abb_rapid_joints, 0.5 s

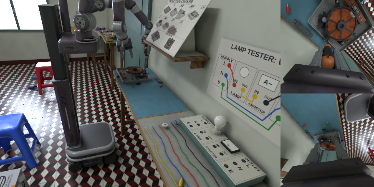R joints 31 14 24 139 96 26 152, 311 -227 269, 30 33 -90, -95 18 -25, 48. L joints -15 58 9 68 -1 46 50, 555 53 211, 0 1 -100, -56 83 1, 33. Torso joints 878. Base. Camera 40 -1300 603, 29 82 -49, 95 -31 5
T_ROB_R: MoveAbsJ [31.0,14.4,23.7,139.1,96.2,25.8,151.5], vmax, fine, tool0;
T_ROB_R: g_MoveTo 48.3;
T_ROB_L: MoveAbsJ [-15.4,57.6,8.7,67.7,-0.6,46.1,49.8], vmax, fine, tool0;
T_ROB_L: g_MoveTo 32.8;
Set_torso [878.1];
Set_base [0.0,0.0,0.0];

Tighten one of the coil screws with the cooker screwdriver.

T_ROB_R: MoveAbsJ [30.9,14.4,23.6,139.1,96.1,25.8,151.6], vmax, fine, tool0;
T_ROB_L: MoveAbsJ [-15.6,57.3,9.5,67.3,-0.6,46.0,-16.7], vmax, fine, tool0;
T_ROB_L: g_MoveTo 22.9;
Set_base [0.0,-0.2,0.0];
